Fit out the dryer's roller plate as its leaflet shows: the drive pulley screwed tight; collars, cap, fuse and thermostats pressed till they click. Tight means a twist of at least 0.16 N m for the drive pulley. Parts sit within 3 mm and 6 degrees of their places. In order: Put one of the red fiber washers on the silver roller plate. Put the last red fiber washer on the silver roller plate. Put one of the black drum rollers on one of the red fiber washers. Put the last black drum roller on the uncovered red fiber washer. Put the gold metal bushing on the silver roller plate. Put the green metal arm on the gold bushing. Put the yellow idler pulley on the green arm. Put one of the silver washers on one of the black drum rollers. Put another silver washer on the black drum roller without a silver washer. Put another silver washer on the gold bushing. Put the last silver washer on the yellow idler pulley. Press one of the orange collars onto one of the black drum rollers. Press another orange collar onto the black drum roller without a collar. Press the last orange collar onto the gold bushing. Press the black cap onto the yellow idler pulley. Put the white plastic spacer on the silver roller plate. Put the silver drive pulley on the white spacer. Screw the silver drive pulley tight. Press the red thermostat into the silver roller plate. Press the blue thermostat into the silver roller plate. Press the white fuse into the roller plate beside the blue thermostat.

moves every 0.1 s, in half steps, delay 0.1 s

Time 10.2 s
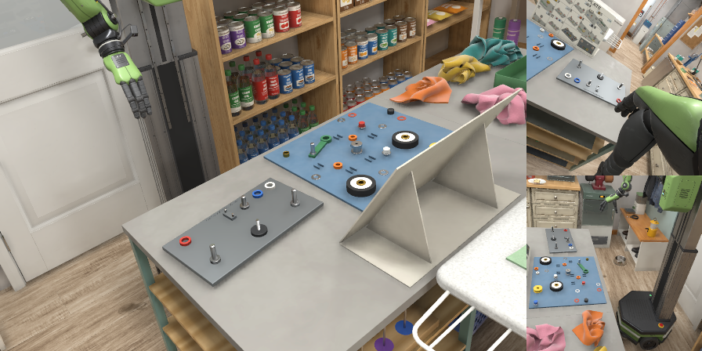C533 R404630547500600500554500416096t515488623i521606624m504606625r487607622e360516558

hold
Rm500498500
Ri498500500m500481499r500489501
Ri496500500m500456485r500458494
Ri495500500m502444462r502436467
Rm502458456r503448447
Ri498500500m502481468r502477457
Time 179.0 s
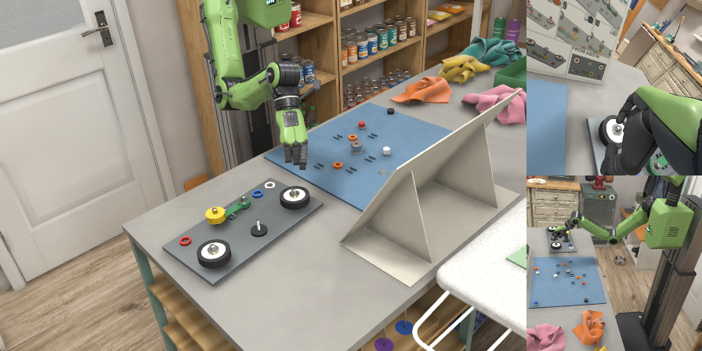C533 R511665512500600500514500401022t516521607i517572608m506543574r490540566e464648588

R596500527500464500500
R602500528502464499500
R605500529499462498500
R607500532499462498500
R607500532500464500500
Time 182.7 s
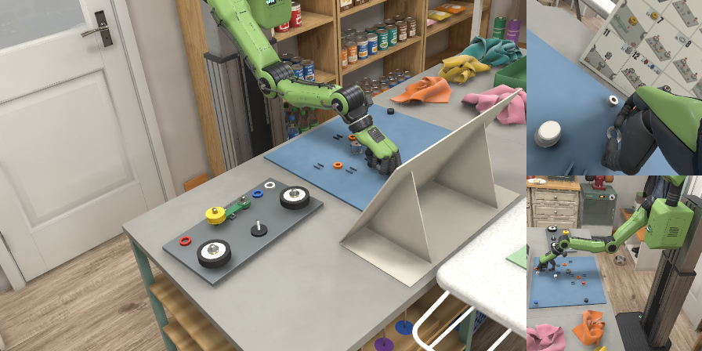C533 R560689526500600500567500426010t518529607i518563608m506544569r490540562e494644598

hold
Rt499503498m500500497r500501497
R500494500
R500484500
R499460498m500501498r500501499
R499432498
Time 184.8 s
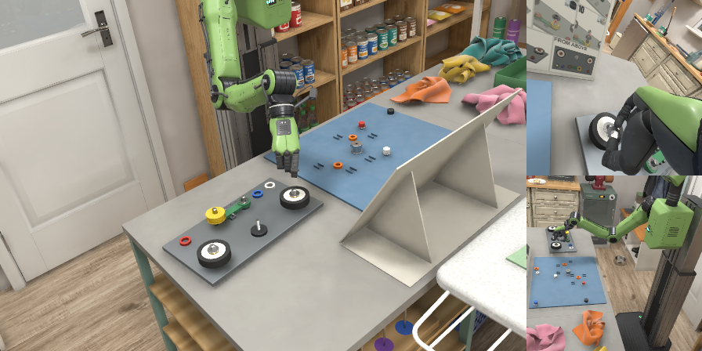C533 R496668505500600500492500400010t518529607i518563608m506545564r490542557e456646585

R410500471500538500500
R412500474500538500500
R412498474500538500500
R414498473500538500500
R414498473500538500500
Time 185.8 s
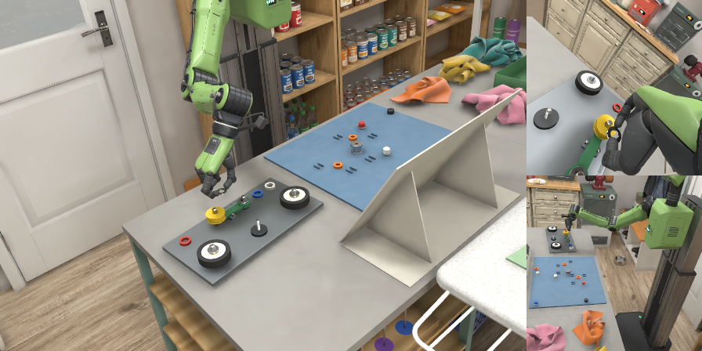C533 R455668491500600500433500426010t518529607i518563608m506545564r490542557e440635576

R466498491500514500500
hold
hold
hold
hold
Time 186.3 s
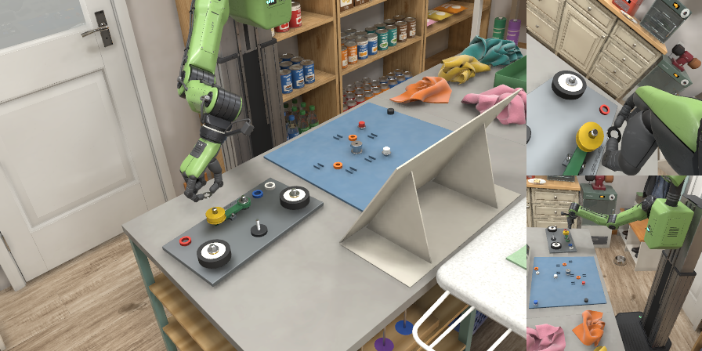C533 R448668489500600500426500432010t518529607i518563608m506545564r490542557e439632574

R509504488501488502500
R519508478500478503500
R520516477498478501500
R515524484500484500500
R508526491500490500500
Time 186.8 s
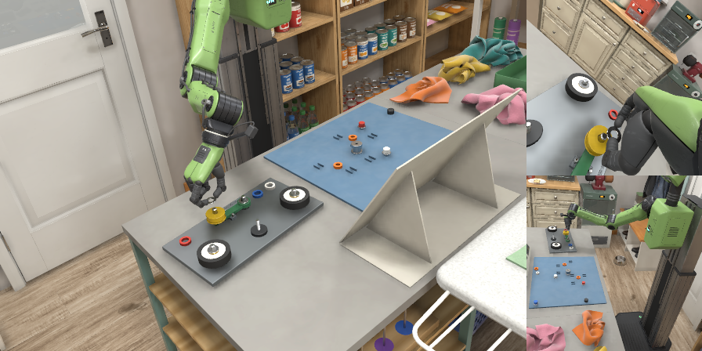C533 R451671485500600500435500424010t518529607i518563608m506545564r490542557e440632574

R503520498
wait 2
R500500500
hold
R500502500t498503498i501494497
R502506499500498500500
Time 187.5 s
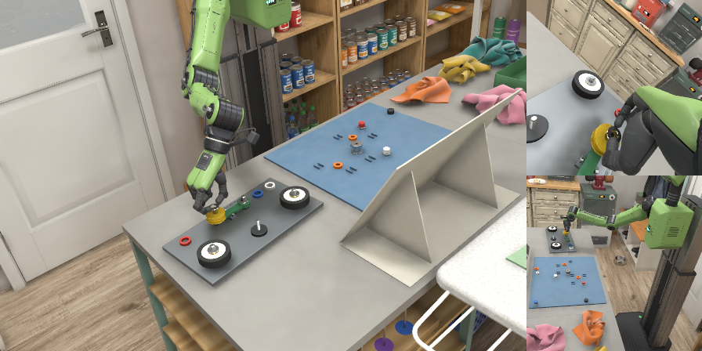C533 R452674484500600500438500422010t518529607i518563608m506545564r490542557e441633574

R502512499500496500500
R503516500500496500500
R503516500
R501512502500498500500
hold
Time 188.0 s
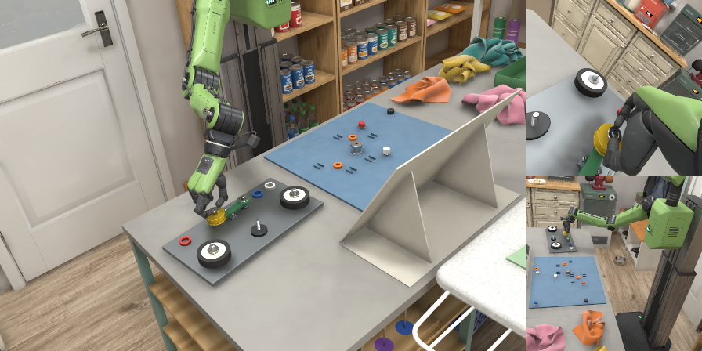C533 R452677484500600500440500420010t516529606i518564608m506545564r490542557e442633574

hold
hold
R502500503
R502494503500502500500
R502490503
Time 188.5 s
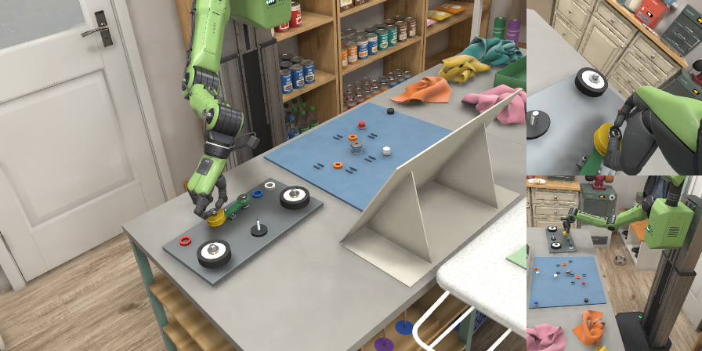C533 R452677484499600500440500420010t516530606i518564608m506545564r490542557e442634575

R501488502500502500500
R498488501500502500500
R500488500500502500500
R500492500
hold
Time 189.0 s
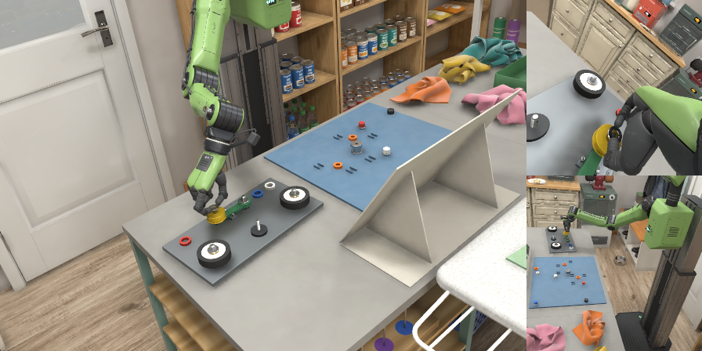C533 R452674484500600500439500421010t516529607i518564608m506545564r490542557e441633574

hold
Rt501502499
hold
R501502502
R501506502
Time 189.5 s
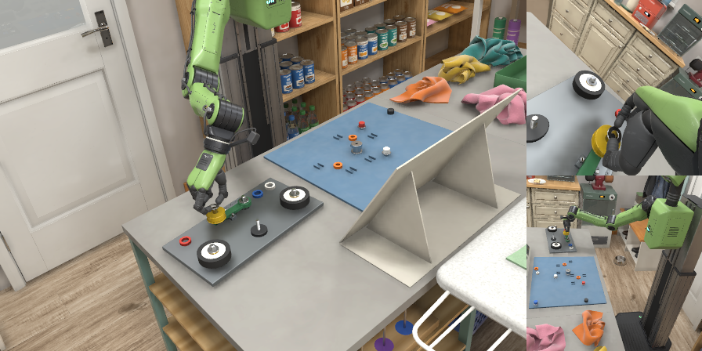C533 R452674484499600500439500421010t517529607i518563608m506545564r490542557e441633574

R501510502
R501512502500498500500
R503514500
R502512499500498500500
R500508500
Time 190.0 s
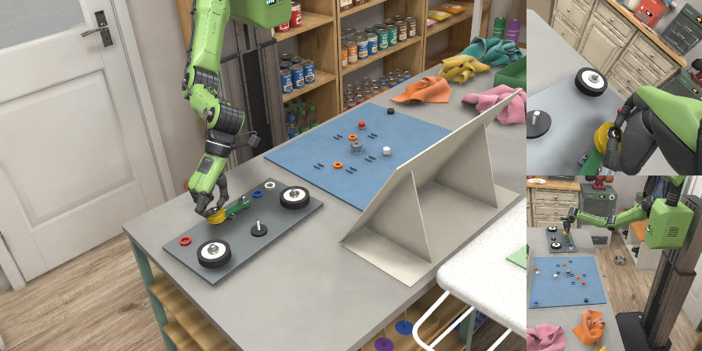C533 R452677484500600500440500420011t517528607i518563608m506545564r490542557e442634575

hold
hold
hold
hold
Rt500502499i501497499
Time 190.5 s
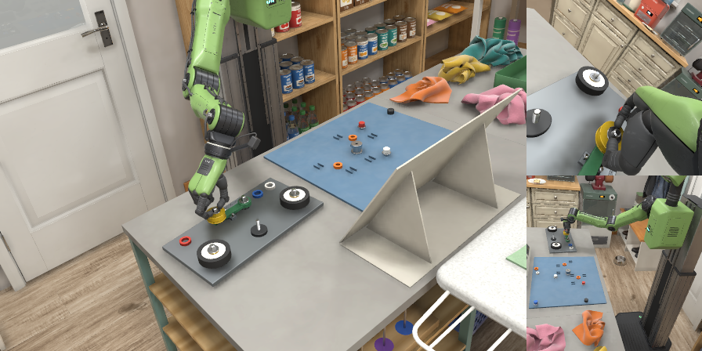C533 R452678484500600500440500420011t517528607i518563608m506545564r490542557e442634575

Rt500500501i500499500
Rt500498500i500502500
Rt500496500i500503500
Rt499495500i499505500
Rt499494499i498508500m500499504r500499503
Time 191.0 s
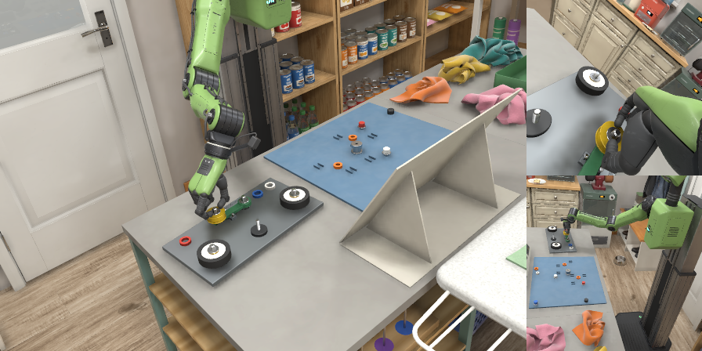C533 R452678484500600500440500420014t517526607i518565608m506545564r490542557e442634575

Ri499506500m500499507r500499505
Rt500498499m500499507r500498506
Rm500500506r500499505
Rr500499504
R500488500
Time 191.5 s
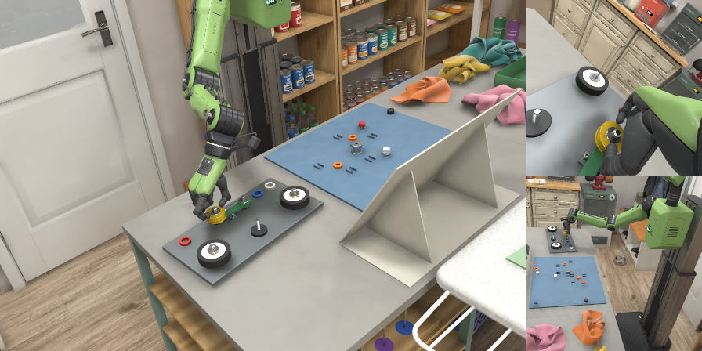C533 R452678484500600500440500420021t517521606i517572608m506543572r490540564e442634575

R500470500500504500500m500500501r500500501
R507450510500506500500
R519438525500508500500
R535446546500504500500
R548470564500496500500
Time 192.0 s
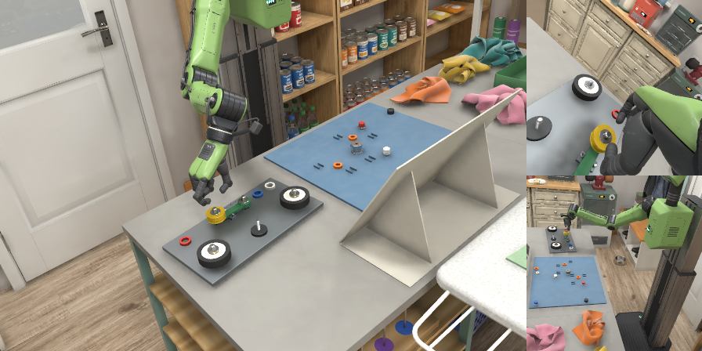C533 R455667488500600499436499423021t517521606i517572608m506543574r490540566e441633574

R556494573503490500500
R554502572503486500500
R542502556502486499500
R522502529
hold
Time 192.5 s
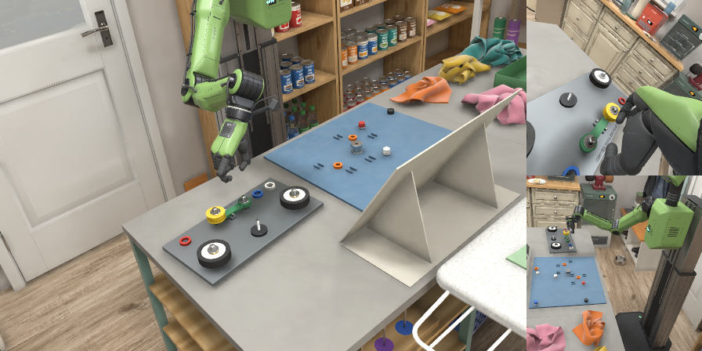C533 R466665504499600499444499417021t517521606i517572608m506543574r490540566e438641582

hold
hold
hold
R501498502500500500500
R503498500
hold
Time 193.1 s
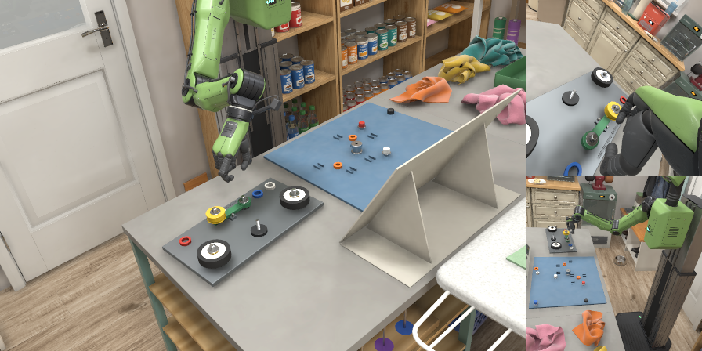C533 R467665504500600500444500417021t517521606i517572608m506543574r490540566e439641582

hold
hold
B500500504
B500500517
B499500536
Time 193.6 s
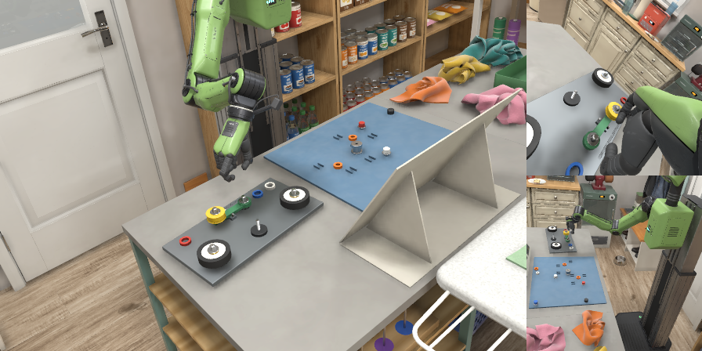C533 R469665504500600500445500416021t517521606i517572608m506543574r490540566e441641581

R503500500 B499500553
B499500563
R503500501500498500500 B499500566
B499500563
R500500500500500500500 B499500553
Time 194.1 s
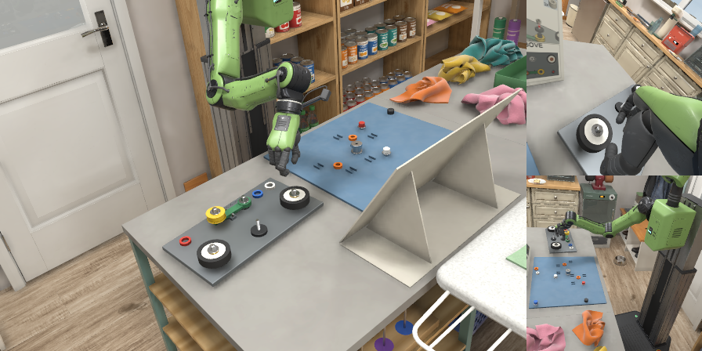C533 R507665506500600500465500406021t517521606i517572608m506543574r490540566e462641576

B499500538
R498498501 B499500519
B495500510
R496500499 B486500515
R498500501 B473499531
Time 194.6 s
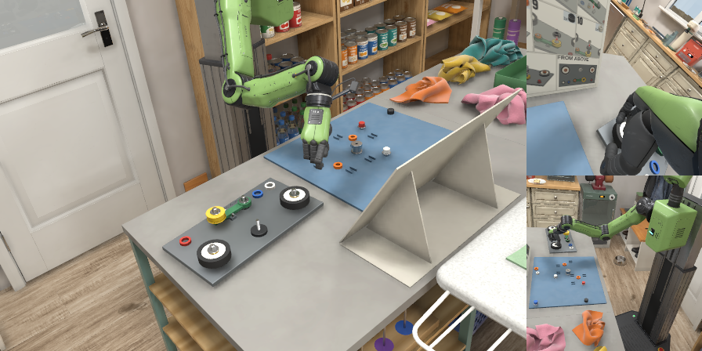C533 R520665510499600500473500404021t517521606i517572608m506543574r490540566e469641576

R499496504 B461498547
B451497559
B444497566
R498500500 B439496572
R500500500 B436496576
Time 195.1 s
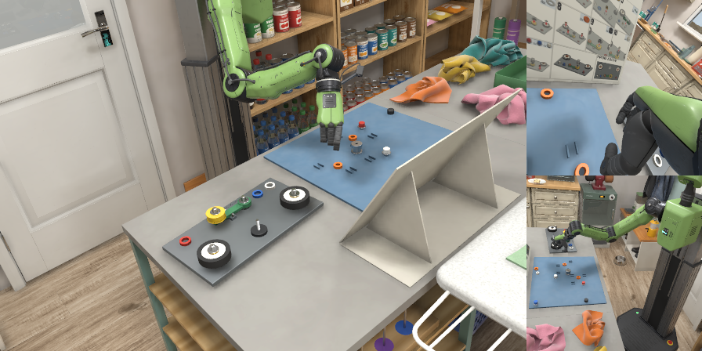C533 R532665535500600500494500400021t517521606i517572608m506543574r490540566e469641589

B436495577
B439496572
B445496566
B453497555
R502502498 B463498544
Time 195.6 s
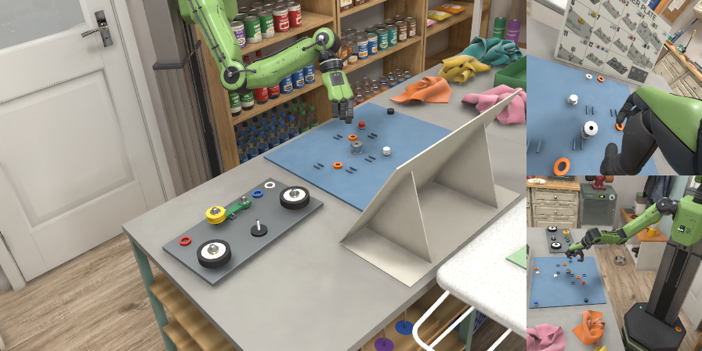C533 R540665565500600500517500402021t517521606i517572608m506543574r490540566e466641601

B474499528
R502502498 B487499514
R501504496
R502504498
hold
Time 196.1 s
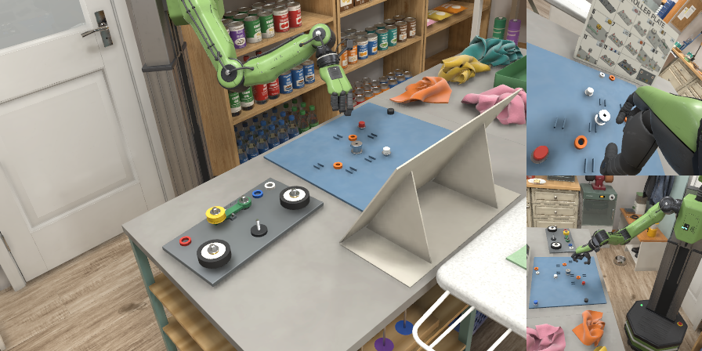C533 R540665574500600500524500403021t517521606i517572608m506543574r490540566e463641606

R500498502
hold
hold
hold
R516526501500490500500
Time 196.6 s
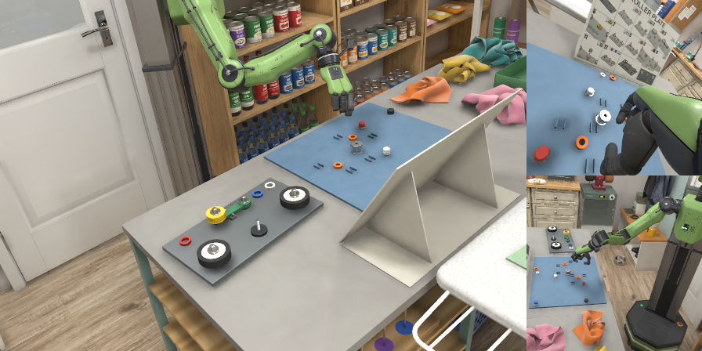C533 R540665574500600500524500403021t517521606i517572608m506543574r490540566e464641606

R528554503500480500500
R529578506500474500500
R526586505500474500500
R516578503500480500500
R506562501500486498500
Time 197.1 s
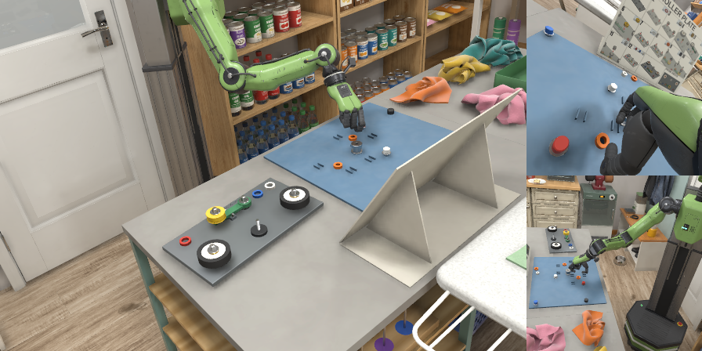C533 R546681575499600500541501409021t517521606i517572608m506543574r490540566e463644610

R500542500498492498500
R498526500
R498512500500498500500
hold
hold
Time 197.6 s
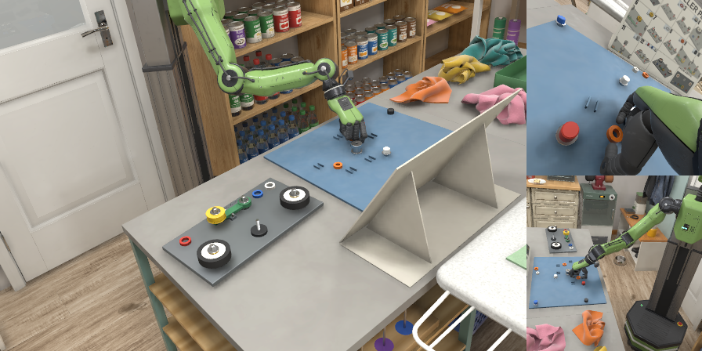C533 R546689575500600500546500411021t517521606i517572608m506543574r490540566e462646612

Rt500504500i500496500
Rt500505500i500495500
Ri500495500
Rt501503500i501495501
Ri501496501
R502502502t501502500i501496501
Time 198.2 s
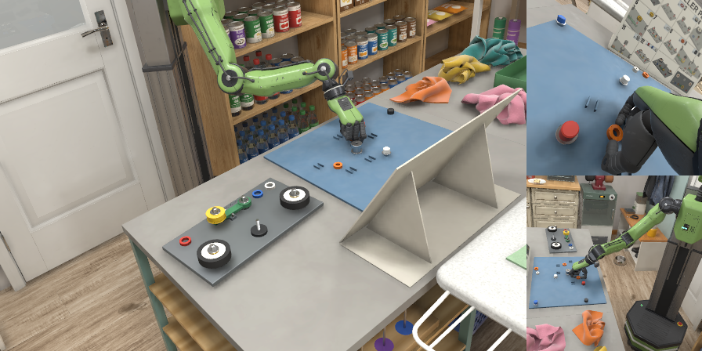C533 R546689575500600500546500411014t517526606i517566607m506543574r490540566e462646612

Rt500498500i500499500
Rt500501499i500498499m500500499r500500499
Rt500503498i500497498m500500497r500500497
hold
R500500500t500504499i501496499m500500497r500500497
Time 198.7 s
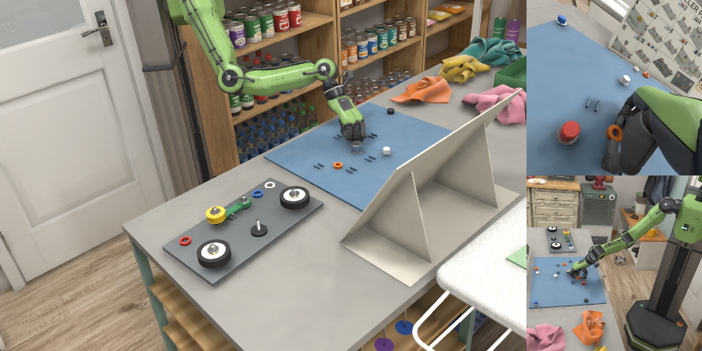C533 R546689575500600500546500411012t518527606i518564607m506543573r490540565e462646612

Ri501495499m500500497r500500497
Rm500500497
Rm500500497r500500497
Rm500500497r500501497
R500498500
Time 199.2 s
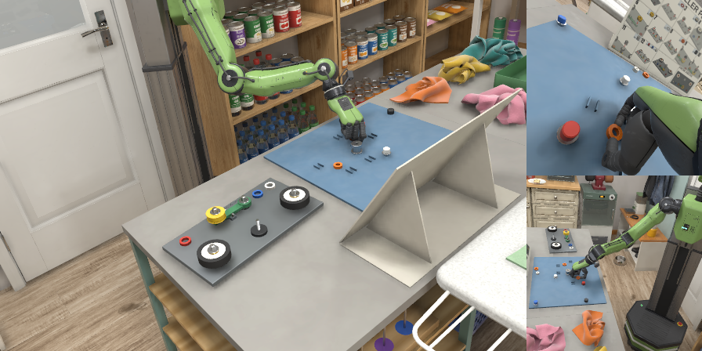C533 R546689575500600500546500411010t518529606i518564607m507544568r490540560e462646612

R500490500500502500500m500500497r500501498
R500476500500504500500
R500448500500508500500
R501426496500512500500m500501498r500501499
R508414481500516500500
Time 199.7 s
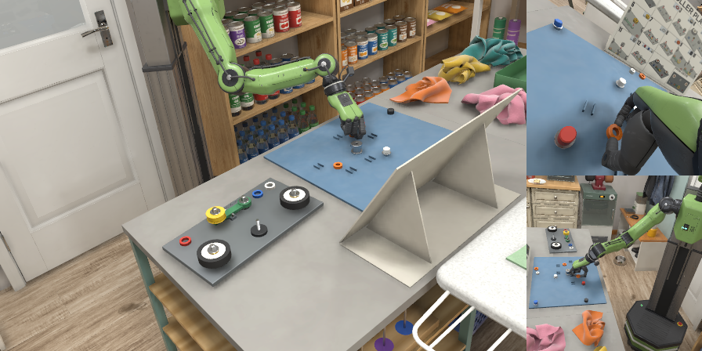C533 R546684575500600500543500410010t518529606i518564608m507544564r490541557e462645611

R513418462500518500500
R523446431500516500500
R529478410500510500500
R532496406
R526500417
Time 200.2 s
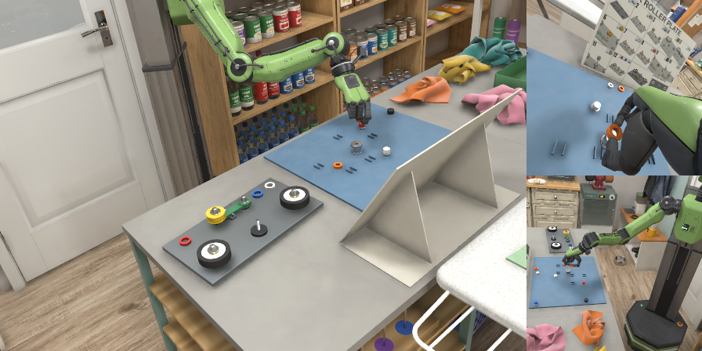C533 R551668562500600500531500405011t518529606i518564608m507545563r490542556e473635606

R514500450
R503500482498498500500
hold
hold
hold
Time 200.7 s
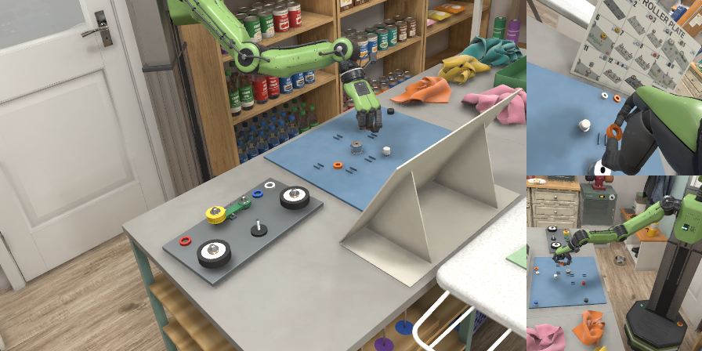C533 R554668551500600500531500405010t518529606i518564608m507545563r490542556e478629604

hold
R500500500
R500500498
hold
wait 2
B497500496
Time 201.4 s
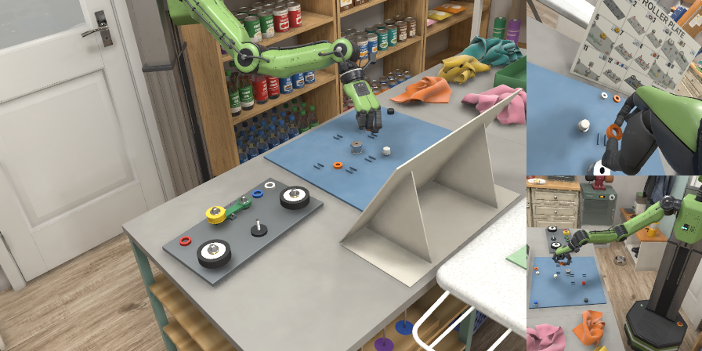C533 R554668550500600500531500405010t518529606i518564608m507545563r490542556e478629604

B489500484
B478501465
R494496499 B467502443
R490496496 B458504426
R492498497 B453505418
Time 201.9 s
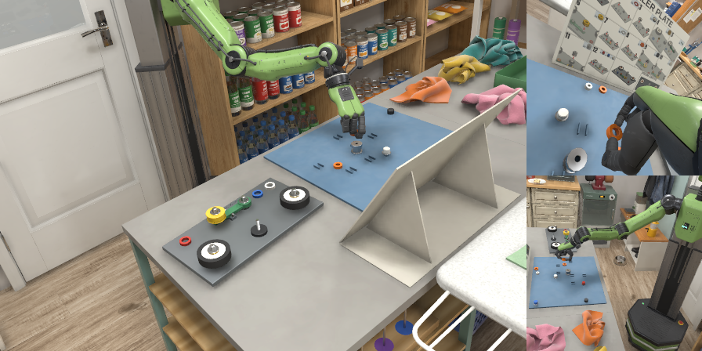C533 R532668541499600499524500403010t518529606i518564608m507545563r490542556e455629599

B451505417
R502498502 B453505422
B458505431
B466504445
R504500501 B477503464
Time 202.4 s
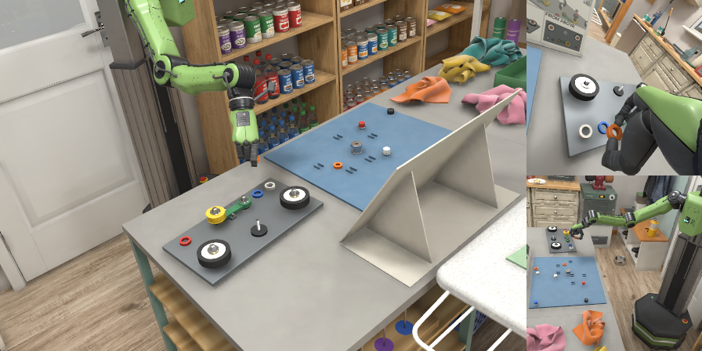C533 R464668521500600500498500400010t518529606i518564608m507545563r490542556e408628597

B490503484
R509502502 B503503494
B515503494
B527502485
B538502475
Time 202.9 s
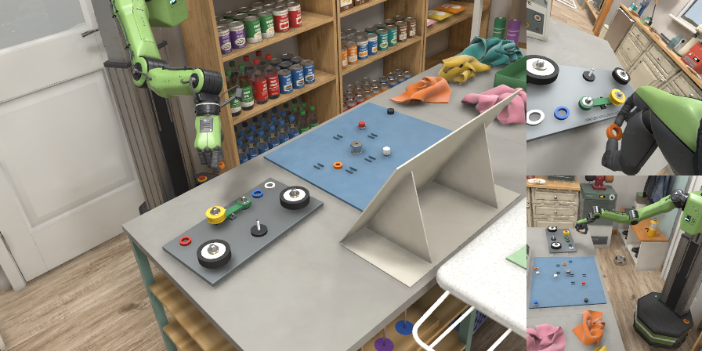C533 R454668518500600499494499400010t518529606i518564608m507545563r490542556e404629596

B547501466
B554500461
R501502498 B561499455
Rt498502499i501494497r500501499 B567499452
B570498450
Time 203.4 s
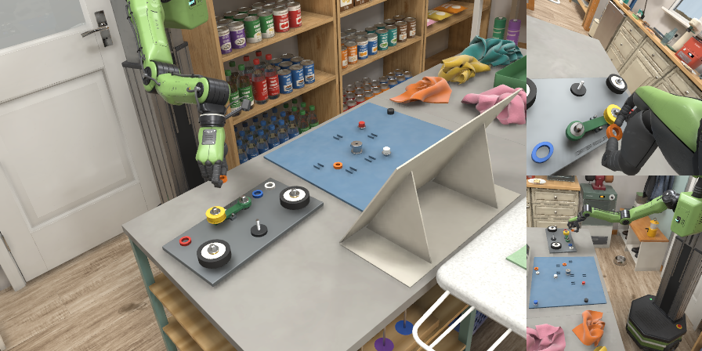C533 R456668500500600500484500401010t518529606i518564608m507545563r490542556e414629583

B571497448
B570497448
R496498502 B568497451
B563497455
R498500501 B557497459
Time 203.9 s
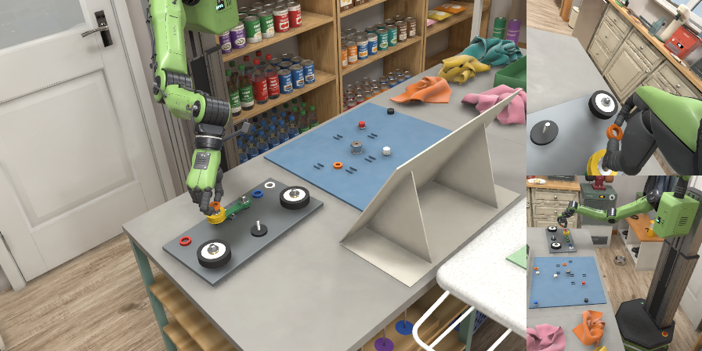C533 R453668474500600500468500405010t517529607i518564608m507545563r490543555e425629562

B550497465
B541498471
R501498502 B530498479
B519499487
R500496504 B509499495
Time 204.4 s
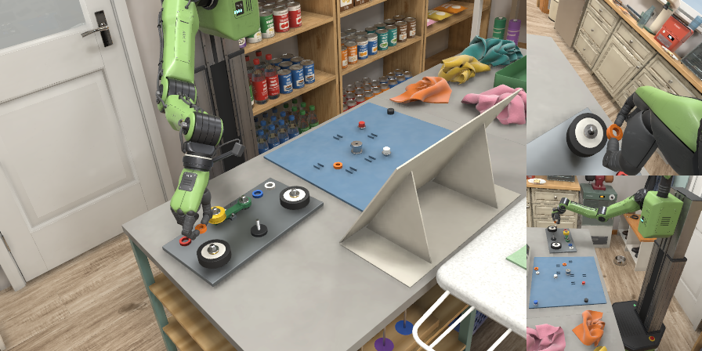C533 R448669456499600500457500410010t517529607i518564608m507545563r490543555e429629548

hold
hold
hold
R500500500
hold
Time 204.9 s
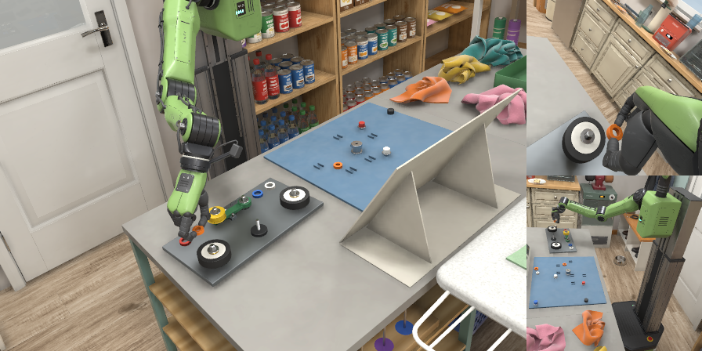C533 R447668455500600500457500410010t517529607i518564608m507545563r490543555e430629546

hold
hold
R511502495500494500500 B500500500
R522506490500490500500
R528508489500486500500
